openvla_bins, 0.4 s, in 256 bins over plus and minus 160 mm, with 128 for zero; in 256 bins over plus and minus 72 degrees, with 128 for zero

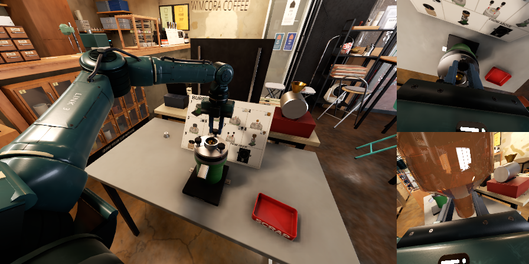R 516 81 331, -60 -46 65, 80 -34 50, 42. L 67 -7 553, -1 83 55, 94 19 -27, 24. Base. Head 29 35. Camera 531, 0 -82 -57

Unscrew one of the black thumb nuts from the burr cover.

128 128 128 128 128 128 74 128 128 129 128 59 81 35 128 128 128 128 128
